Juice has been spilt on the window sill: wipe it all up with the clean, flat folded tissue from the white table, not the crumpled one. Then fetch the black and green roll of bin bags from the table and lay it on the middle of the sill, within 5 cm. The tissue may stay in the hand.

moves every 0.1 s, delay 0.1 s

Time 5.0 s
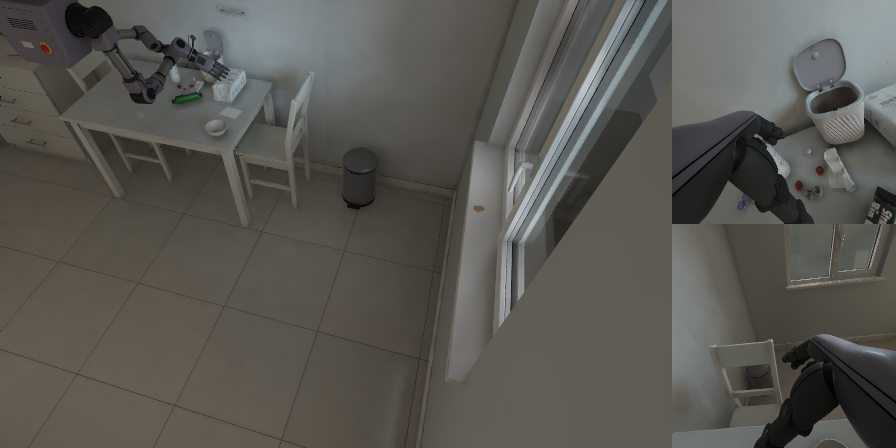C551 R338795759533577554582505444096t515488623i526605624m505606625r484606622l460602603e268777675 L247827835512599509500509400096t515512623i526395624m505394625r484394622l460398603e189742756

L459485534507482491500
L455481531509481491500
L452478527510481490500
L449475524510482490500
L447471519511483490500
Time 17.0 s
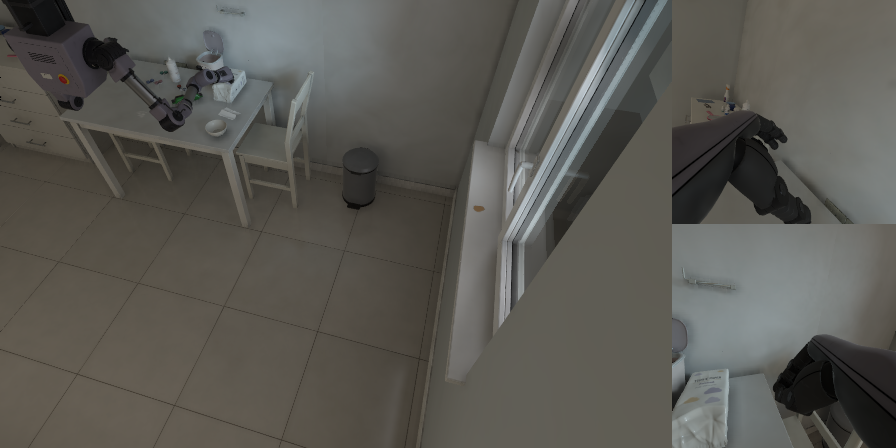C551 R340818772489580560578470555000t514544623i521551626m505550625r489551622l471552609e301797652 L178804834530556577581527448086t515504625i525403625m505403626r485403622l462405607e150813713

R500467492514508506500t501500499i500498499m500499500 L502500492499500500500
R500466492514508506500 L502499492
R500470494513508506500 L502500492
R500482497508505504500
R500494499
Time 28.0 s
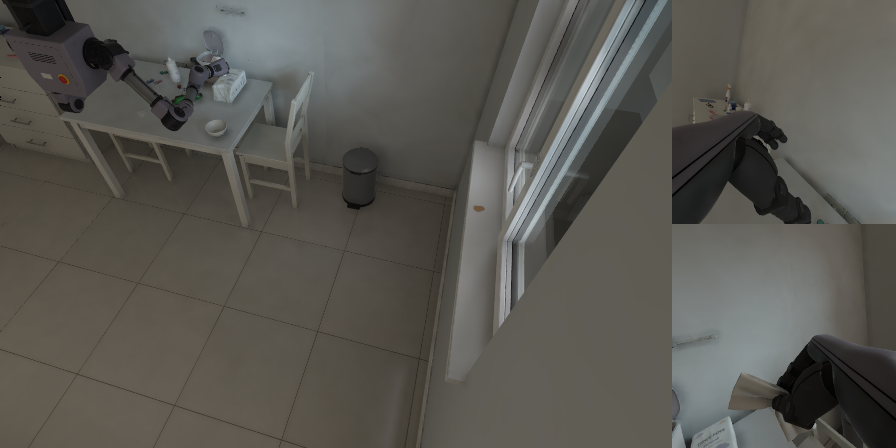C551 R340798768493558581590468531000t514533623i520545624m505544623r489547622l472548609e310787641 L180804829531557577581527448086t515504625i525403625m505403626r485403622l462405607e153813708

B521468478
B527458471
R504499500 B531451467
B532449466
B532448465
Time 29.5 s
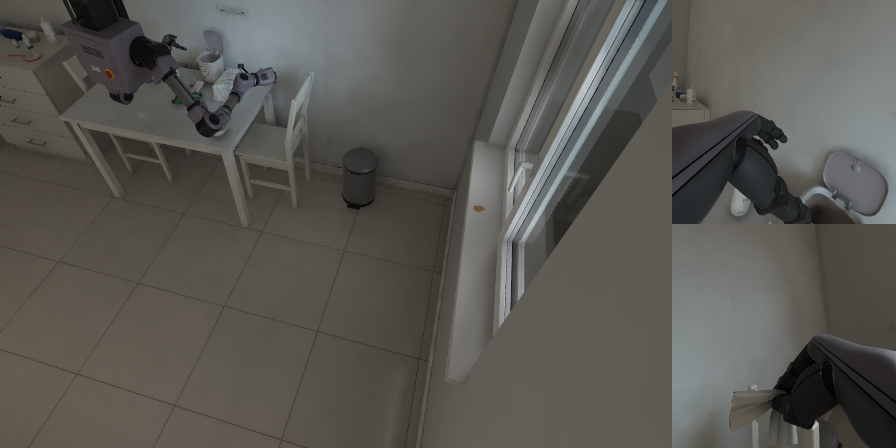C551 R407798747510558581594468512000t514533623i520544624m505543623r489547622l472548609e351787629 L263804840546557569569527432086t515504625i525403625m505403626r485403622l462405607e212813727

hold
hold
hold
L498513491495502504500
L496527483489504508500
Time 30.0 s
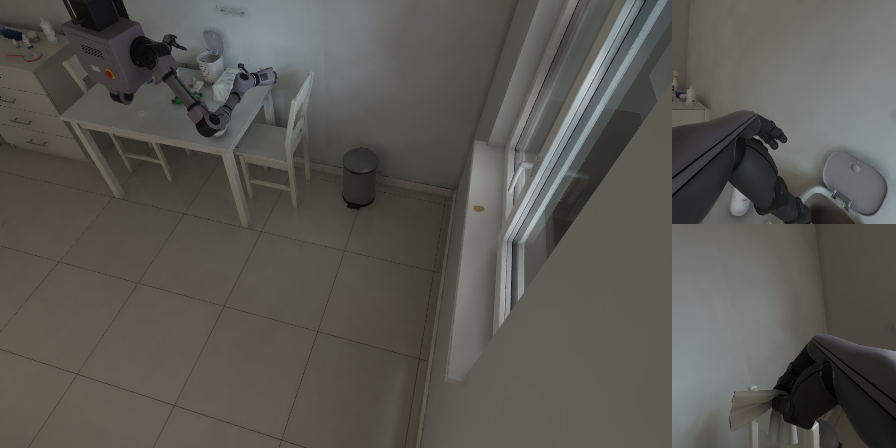C551 R407797747510558581594468512000t514533623i520544624m505543623r489547622l472548609e351787629 L263805840546557568568527432086t515504625i525403625m505403626r485403622l462405607e212813727

L495533479487505510500
L496532480487504510500
L496532480487504510500
L496533480487505510500
L496533480487505510500
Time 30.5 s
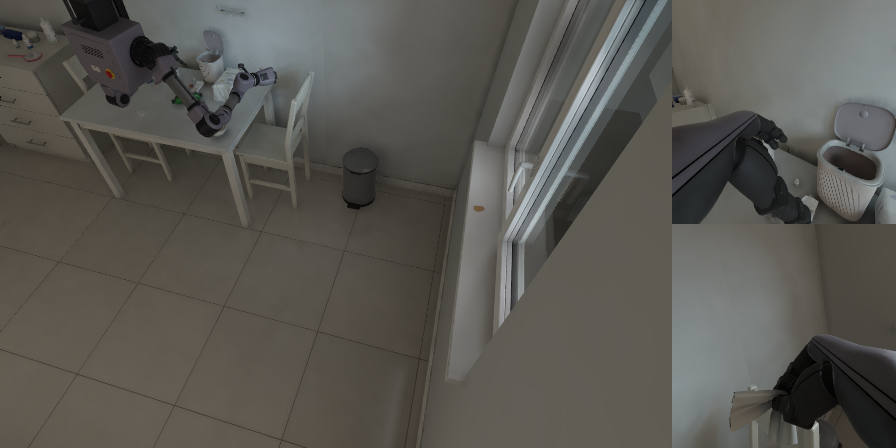C551 R407797747510558581594468512000t514533623i520544624m505543623r489547622l472548609e352787629 L261823828538579549558521421086t515504625i525403625m505403626r485403622l462405607e209814721

L496533481487505510500
L497535483487505510500
L497538484487504510500
L497542486487504510500
L498547487487505509500
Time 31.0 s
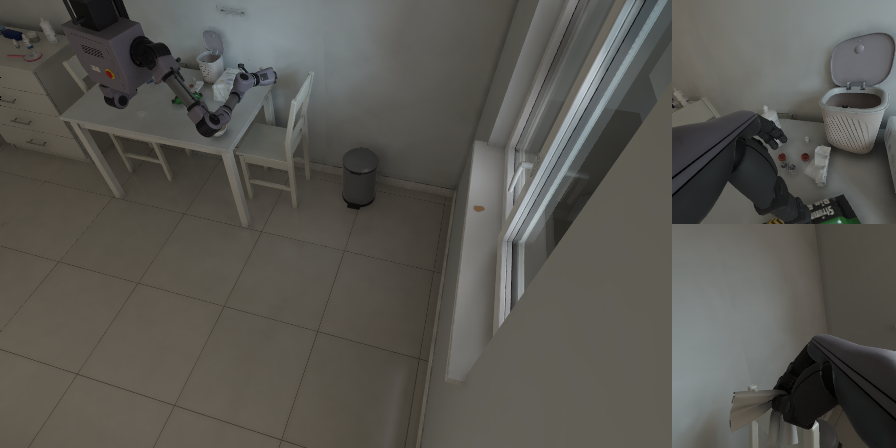C551 R407797747510558581594468512000t514533623i520544624m505543623r489547622l472548609e352787629 L258841819526592528548512413086t515504625i525403625m505403626r485403622l462405607e208814718

L498548488488505509500
L498544490489504509500
L500528494493502506500
hold
L500500500499500500500
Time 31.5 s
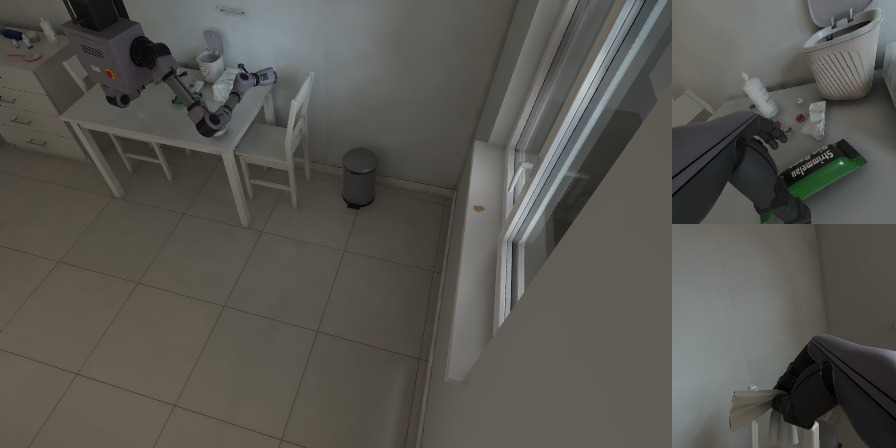C551 R407797747510558581594468512000t514533623i520545624m505543623r489547622l472548609e351787629 L257864812512599507541501409086t515504625i525403625m505403626r485403622l462405607e209814720

L499500500
hold
hold
hold
hold
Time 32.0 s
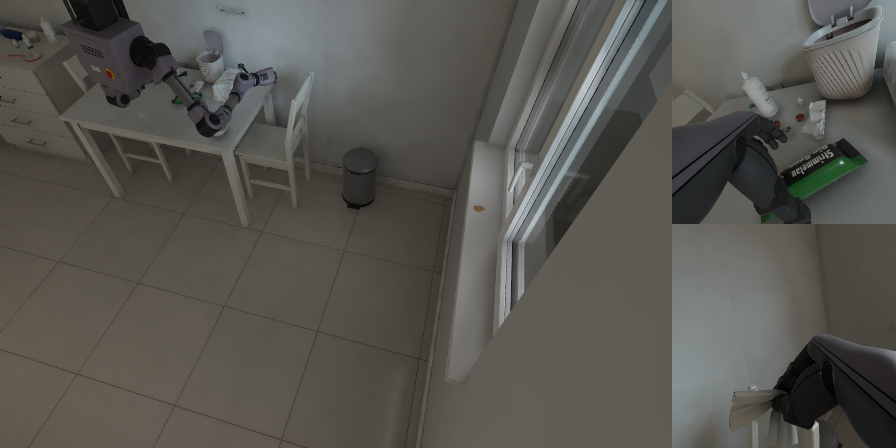C551 R407797747510558581594468512000t514533623i520545624m505543623r489547622l472548609e352787629 L257864812512599506541501409086t515504625i525403625m505403626r485403622l462405607e209814721

hold
L506517501
L511533502
L509536502
L503530501
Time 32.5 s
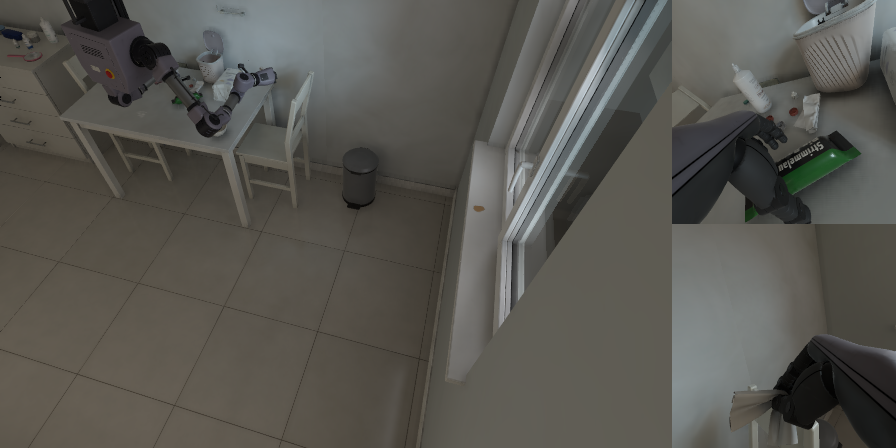C551 R407797747510558581594468512000t514533623i520545624m505543623r489547622l472548609e351787629 L260873812512599506541500409086t515504625i525403625m505403626r485403622l462405607e212813722

L499523500
L499516500
L500508500
L500502500
Lm500499500
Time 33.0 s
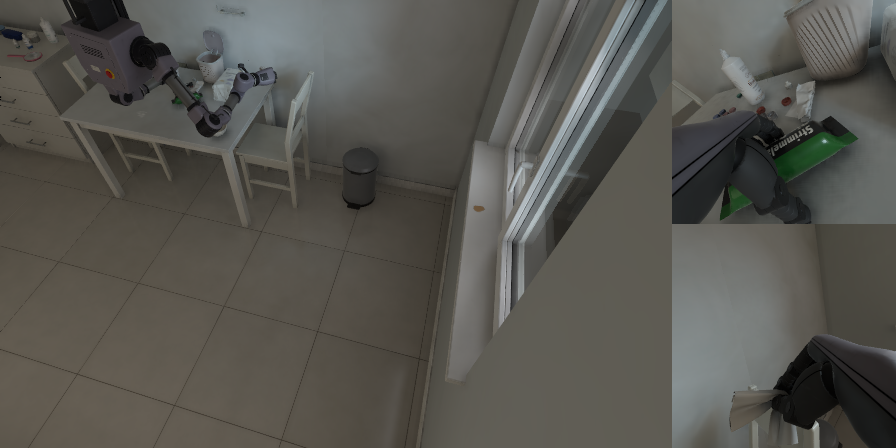C551 R407797747510558581594468512000t514533623i520545624m505543623r489547622l472548609e351787629 L260881813512599507541501409085t515504625i525403625m505404625r485403622l462405607e213813724

Lm500498500
hold
hold
Li500501500m500501501r500501500l500501500
Lt500497500i500504500m500505501r500505500l501504502
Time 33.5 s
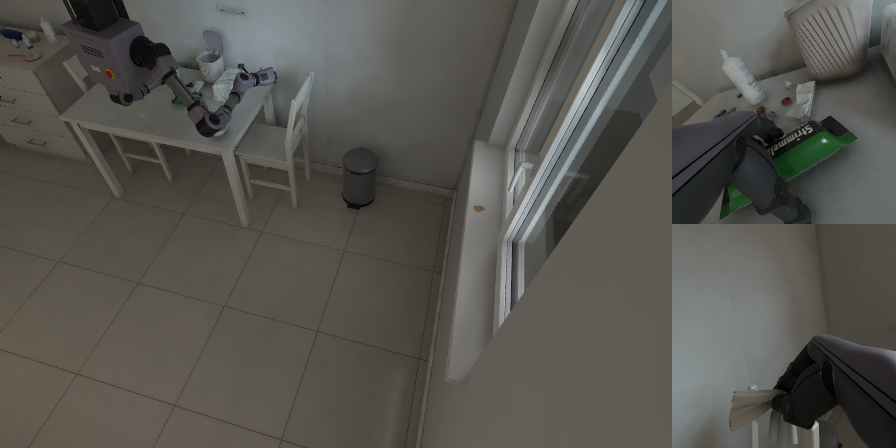C551 R407797747510558581594468512000t514533623i520545624m505543623r489547622l472548609e351787629 L260881813512599507541501409085t515504625i525403625m505403625r485403622l462405607e213813724

Lt500493500i499508500m500509500r501508500l501506502
Lt500490500i499510500m500512500r501510500l502508502
Lt500490500i499511500m500512500r501510500l502510501
Lt500490500i499511500m500511501r501511500l502510501
Lt500490500i499511500m500512500r501511500l502510500
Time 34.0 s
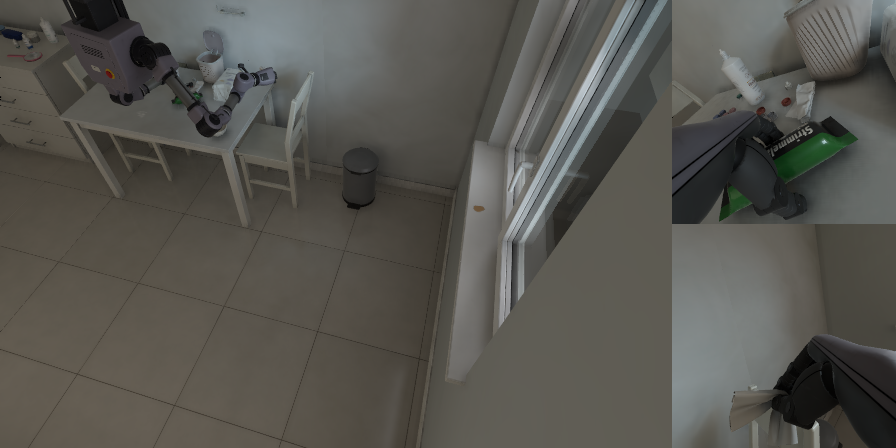C551 R407797747510558581594468512000t514533623i520545624m505543623r489547622l472548609e351787629 L260881813512599507541501409063t515493625i524416625m505414625r486416622l464417609e213813724

Lt500491500i499510500m500512500r501511500l502510500
Lt500491500i499510500m500512500r501511500l502510500
Lt500490500i499511500m500511500r501511500l502510500
Lt500490500i499511500m500512500r501510500l502510500
Lt500488500i499507500m500505500r500506500l501505500
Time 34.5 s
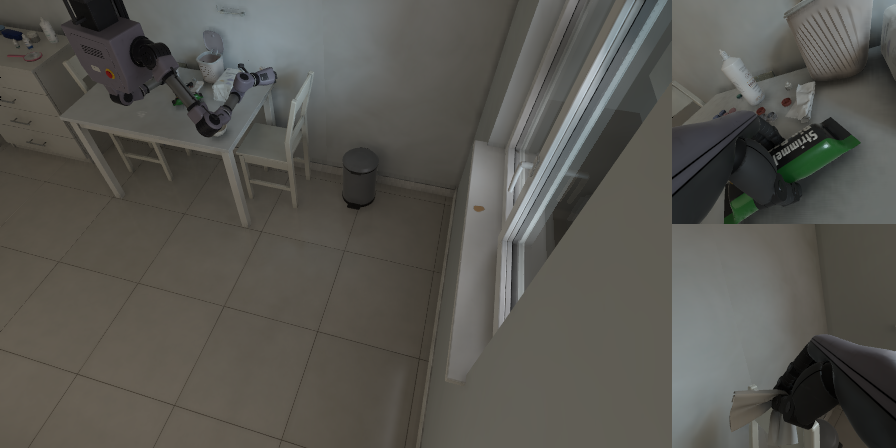C551 R407797747510558581594468512000t514533623i520545624m505543623r489547622l472548609e352787629 L260881813512599507541501409034t515480625i522431626m505431625r487432622l467432610e213813724

Lt500494499i499506499m500505500r500504500l501504500
Lt500493498i499507498m500502499r500505500l501504500
Lt501478493i499515496m500507498r501508499l502507500
Lt503464486i498521492m500510496
Lt504462483i498522491m500511496
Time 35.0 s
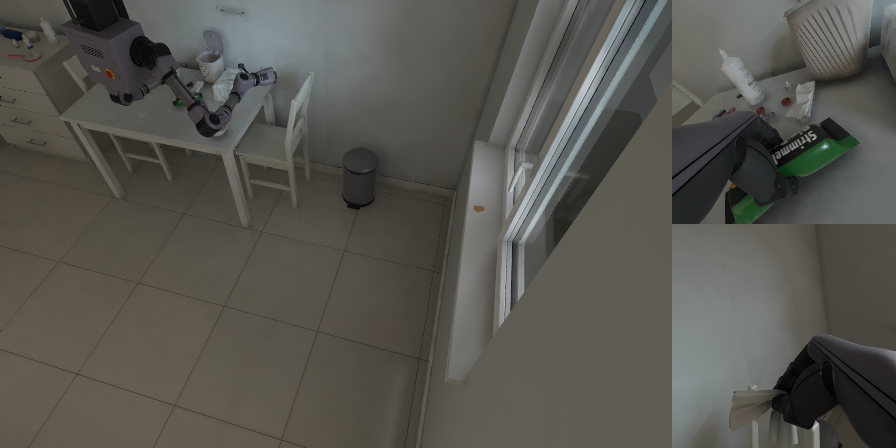C551 R407797747510558581594468512000t514533623i520545624m505543623r489547622l472548609e352787629 L260881813512599507541501409016t516470623i522439625m505438624r488440622l469439610e213813724

Lt504470486
Lt503475488i499517493l501502499
Lt503479491i499516494m500507498r500504500l501503499
Lt502482493i499516495r500505500l501504500
Lt502486495i499513496m500505499
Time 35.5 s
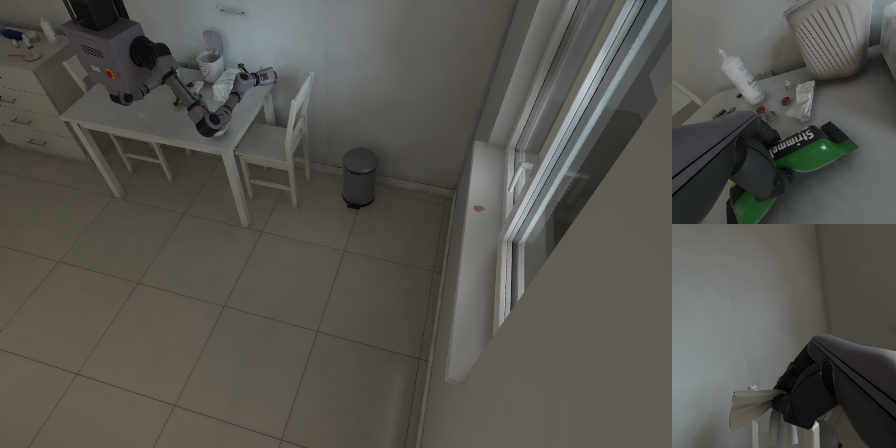C551 R407797747510558581594468512000t514533623i520545624m505543623r489547622l472548609e352787629 L260881813512599506541501409003t516460621i521442624m505441624r488442622l470442609e213813724

Lt501491497i499511497m500504499r500505499l501504500
L500493499t501494499i499508498m500503500r500505499
L500481499t500497500i499507499m500502500
L498465499t500498500i500505499m500501500r500504499l500502499
L495453499t500498500m500501500r500504499l501503499
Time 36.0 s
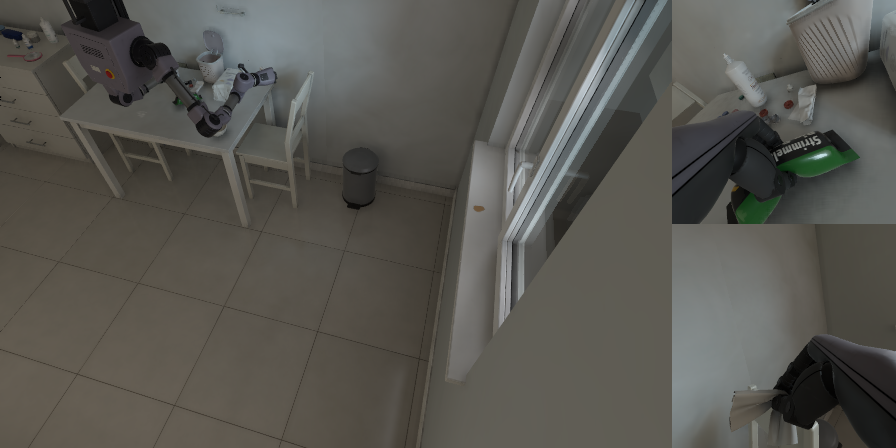C551 R407797747510558581594468512000t514533623i520545624m505543623r489547622l472548609e352787629 L260876812512599506541501409010t516467624i521442626m505442625r489445622l470445610e212813723

L496447501502499498500
L500448505504499495500
L505452511507498492500t499496499i500504499
L509456515509498489500l500501500
L512459517511497487500r500503499
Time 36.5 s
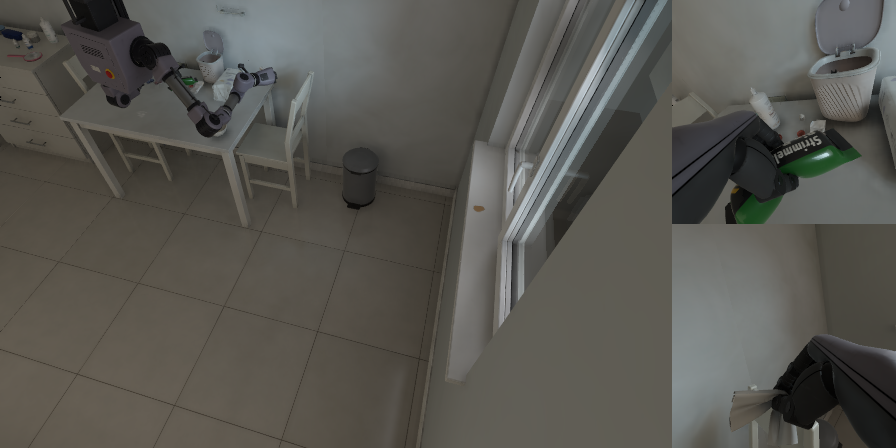C551 R407797747510558581594468512000t514533623i520545624m505543623r489547622l472548609e352787629 L260850815521597514543504410013t516470625i521442626m505443625r489446622l471447609e210814720

L514459518512497486500t500496499i500504499
L515459519512497486500i500503499m500499500
L514460519511497487500
L513460518511497487500
L513460518511497486500
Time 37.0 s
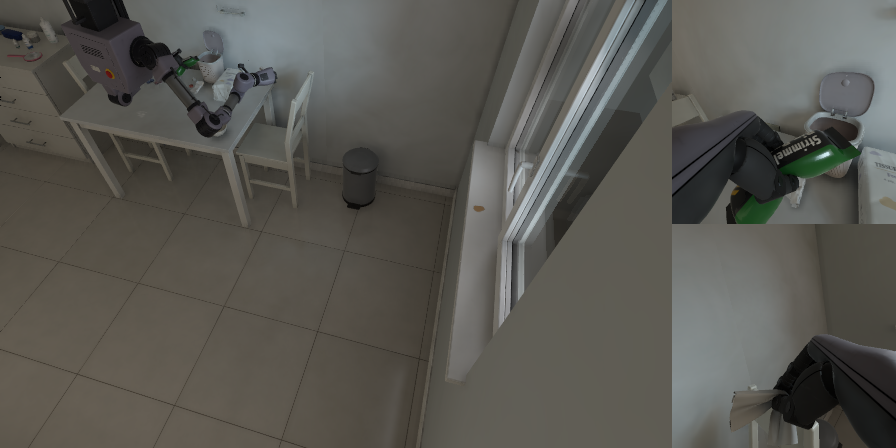C551 R407797747510558581594468512000t514533623i520545624m505543623r489547622l472548609e352787629 L268828826542584535550511414014t516471625i521442626m505442625r489447622l471447609e211813724

L514460518511497486500
L514461519512497487500
L514460519512497487500
L514462518511498487500
L509474512507499491500
